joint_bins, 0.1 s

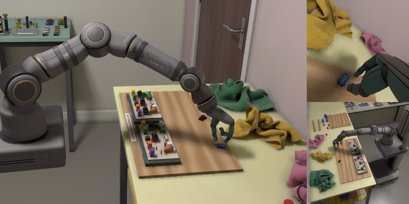R joints -18 59 -50 71 45 32 -2, 654 -137 48, 0 0 -100, 85 -52 0, 10, tips 12 23 105, 13 55 105, 6 37 62. Torso joints 508. Base. Camera 169 -1134 676, 23 88 -43, 97 -23 4

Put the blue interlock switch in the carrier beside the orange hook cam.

127 130 127 127 128 128 132 74 128 128 128 128 128 128 128 128 128 128 128 128 128
